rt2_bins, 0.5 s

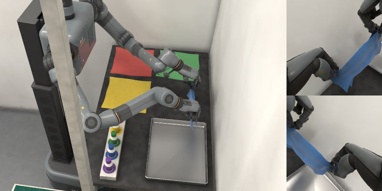R 682 -123 179, 25 4 -97, 91 33 25, 0, tips 17 34 123, 24 49 124, 6 43 123, -14 43 56. L 657 72 181, 24 3 -97, -97 3 -24, 0, tips 15 -36 124, 24 -50 125, 6 -50 124, -14 -42 56. Base. Camera 650 -1233 1492, -13 66 -74, 98 22 2

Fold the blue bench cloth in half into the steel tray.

0 151 74 127 131 108 128 255 128 128 128 128 128 128 128 128 128 128 128 128 151 73 127 131 107 129 254 128 128 128 128 128 128 128 128 128 128 128 128 128 128 128
